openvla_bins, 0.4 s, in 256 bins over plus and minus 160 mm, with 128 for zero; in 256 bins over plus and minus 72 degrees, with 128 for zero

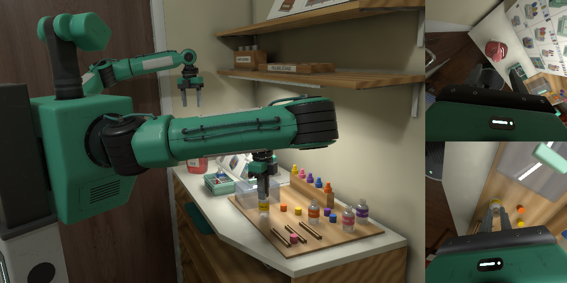R 166 173 1124, 6 97 25, 58 -24 78, 18. L -93 -170 1565, 7 97 25, 90 5 -44, 64. Base. Camera 1347, -6 -97 -25

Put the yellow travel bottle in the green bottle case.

116 74 136 128 128 128 27 128 128 127 128 128 128 148 128 128 128
